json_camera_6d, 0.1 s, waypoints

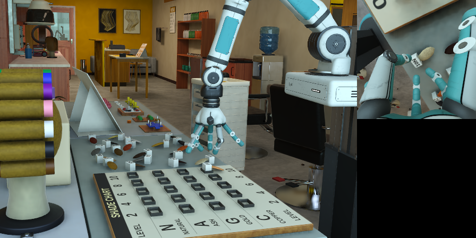R 110 104 1550, -2 98 18, -52 -16 84, 46, tips 0 -31 146, 112 -36 130, 18 25 146, -18 25 147, -112 -36 130. Base. Camera 433, 2 -98 -18
{"arm": {"position": [0.110, 0.104, 1.550], "rotation": [-0.857, 0.078, -0.509, -0.515, -0.163, 0.842], "gripper": 0.046, "thumb": [0.000, -0.031, 0.146], "index": [0.112, -0.036, 0.130], "middle": [0.018, 0.025, 0.146], "ring": [-0.018, 0.025, 0.147], "little": [-0.112, -0.036, 0.130]}, "base": [0.000, 0.000, 0.000]}

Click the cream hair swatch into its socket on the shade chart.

{"arm": {"position": [0.110, 0.105, 1.549], "rotation": [-0.857, 0.078, -0.509, -0.515, -0.165, 0.841], "gripper": 0.045, "thumb": [0.000, -0.031, 0.146], "index": [0.113, -0.036, 0.129], "middle": [0.018, 0.025, 0.146], "ring": [-0.019, 0.025, 0.147], "little": [-0.114, -0.037, 0.128]}, "base": [0.000, 0.000, 0.000]}
